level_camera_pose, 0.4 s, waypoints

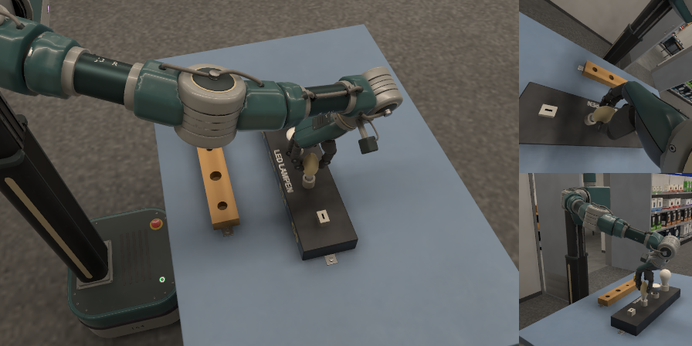R 92 753 568, 0 100 0, -100 0 6, 26, tips 15 24 124, 24 66 125, 6 66 125, -9 40 62, -21 39 56. Base. Camera 874, -2 81 59, 100 2 0
R523688392500600500400500506026t500500500i500500500m500500500r500500500l500500500 B500500500

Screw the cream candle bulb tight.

R523688392500600500432500573012t501517496i499490498m500492497r500500496l500501497
